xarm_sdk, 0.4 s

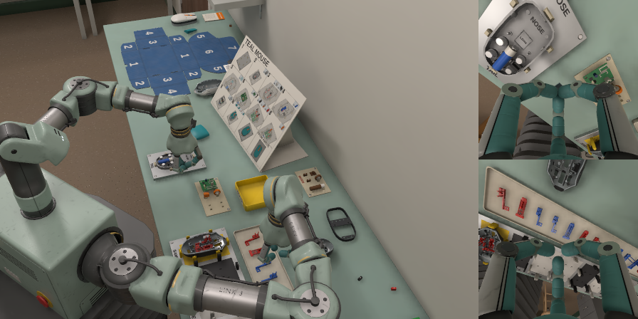R 374 -378 134, 1 0 -100, -65 -76 -1, 13, tips 0 -14 132, 12 7 132, -13 7 133. L 544 61 60, 0 -1 -100, 70 -71 0, 3, tips 0 9 132, 9 -5 132, -9 -5 133. Base. Camera -284 -684 1175, 60 39 -70, 55 -83 1
right.set_servo_cartesian([374.2, -377.8, 134.2, -179.6, -0.1, -40.5])
right.set_gripper_position(75)
right.move_thumb(0.0, -14.2, 132.0)
right.move_index(12.4, 6.8, 132.1)
right.move_middle(-12.8, 7.0, 132.5)
left.set_servo_cartesian([543.9, 60.9, 60.2, 179.7, 0.4, 44.6])
left.set_gripper_position(18)
left.move_thumb(0.0, 8.7, 132.5)
left.move_index(8.6, -5.1, 132.5)
left.move_middle(-8.7, -4.8, 132.8)
base.move(0.0, 0.0, 0.0)

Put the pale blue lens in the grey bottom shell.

right.set_servo_cartesian([374.2, -378.0, 134.1, -179.6, -0.1, -40.5])
right.set_gripper_position(77)
right.move_thumb(0.0, -13.7, 132.1)
right.move_index(12.5, 6.3, 132.2)
right.move_middle(-12.3, 6.9, 132.5)
left.set_servo_cartesian([592.4, 128.0, 50.3, 179.7, 0.0, 53.8])
left.set_gripper_position(0)
left.move_thumb(0.0, 6.0, 130.9)
left.move_index(4.7, -3.1, 129.5)
left.move_middle(-4.4, -2.7, 129.9)
base.move(0.0, 0.1, 0.0)
